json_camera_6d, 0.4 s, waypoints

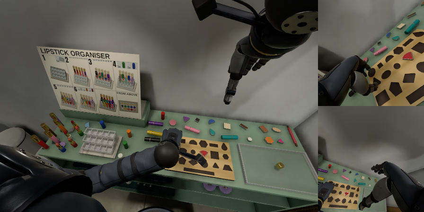R 173 -56 349, 0 66 75, 41 -68 60, 96, tips 15 -12 123, 21 106 124, 4 106 125, -13 107 122, -28 104 102. L 71 170 635, 3 57 82, -26 80 -54, 20, tips 15 -23 124, 15 -72 125, 7 -43 74, -10 -40 66, -22 -39 60. Base. Camera 641, 0 -66 -75
{"right": {"position": [0.173, -0.056, 0.349], "rotation": [-0.910, -0.311, 0.273, 0.414, -0.684, 0.600], "gripper": 0.096, "thumb": [0.015, -0.012, 0.123], "index": [0.021, 0.106, 0.124], "middle": [0.004, 0.106, 0.125], "ring": [-0.013, 0.107, 0.122], "little": [-0.028, 0.104, 0.102]}, "left": {"position": [0.071, 0.170, 0.635], "rotation": [0.964, 0.199, -0.176, -0.264, 0.800, -0.539], "gripper": 0.020, "thumb": [0.015, -0.023, 0.124], "index": [0.015, -0.072, 0.125], "middle": [0.007, -0.043, 0.074], "ring": [-0.010, -0.040, 0.066], "little": [-0.022, -0.039, 0.060]}, "base": [0.000, 0.000, 0.000]}

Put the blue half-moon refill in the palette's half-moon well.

{"right": {"position": [0.174, -0.056, 0.349], "rotation": [-0.910, -0.311, 0.273, 0.414, -0.684, 0.600], "gripper": 0.096, "thumb": [0.015, -0.012, 0.123], "index": [0.021, 0.106, 0.124], "middle": [0.004, 0.106, 0.125], "ring": [-0.013, 0.107, 0.122], "little": [-0.028, 0.104, 0.102]}, "left": {"position": [0.071, 0.170, 0.635], "rotation": [0.964, 0.200, -0.175, -0.264, 0.799, -0.540], "gripper": 0.070, "thumb": [0.015, 0.015, 0.121], "index": [0.017, -0.111, 0.119], "middle": [0.004, -0.070, 0.109], "ring": [-0.012, -0.047, 0.093], "little": [-0.021, -0.039, 0.075]}, "base": [0.000, 0.000, 0.000]}
